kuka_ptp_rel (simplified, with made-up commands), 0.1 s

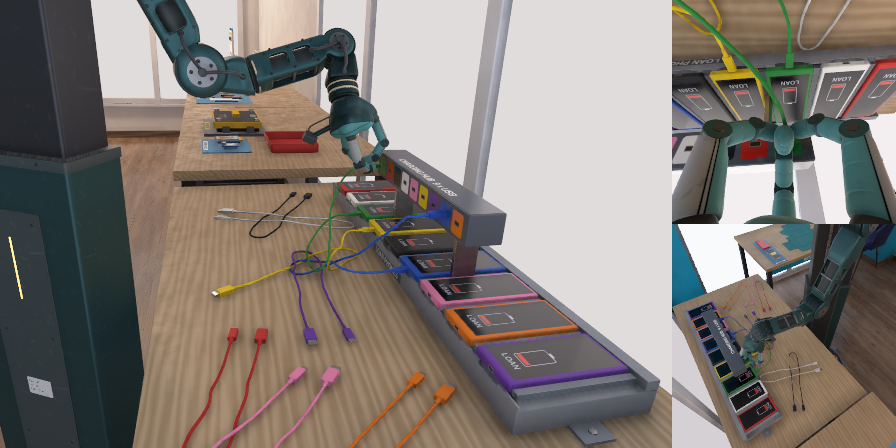R joints 55 19 87 -32 -103 -52, 308 -424 146, 26 -40 -88, 96 1 28, 12, tips 0 -12 137, 15 9 138, 12 -7 123. Torso joints 824. Base. Camera -693 -624 412, 90 25 -36, 28 -96 4

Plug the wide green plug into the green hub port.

PTP_REL {A1 -0.01, A2 0.22, A3 -0.33, A4 0.02, A5 0.08, A6 0.06}
GRIP(0.3)
SET_thumb({thumb_x 0.0, thumb_y 1.6, thumb_z -1.6})
SET_index({index_x -2.0, index_y -1.0, index_z -2.6})
SET_middle({middle_x 1.6, middle_y -0.6, middle_z -1.4})
